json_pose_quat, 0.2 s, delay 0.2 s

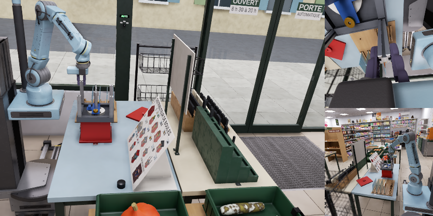R 342 -288 1077, 1 0 -100, -100 3 -1, 17. Base. Camera 423 -1762 1625, 22 88 -42, 98 -20 9
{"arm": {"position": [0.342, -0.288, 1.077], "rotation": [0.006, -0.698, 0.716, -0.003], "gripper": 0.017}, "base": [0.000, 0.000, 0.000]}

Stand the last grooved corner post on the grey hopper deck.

{"arm": {"position": [0.342, -0.288, 1.068], "gripper": 0.000}}
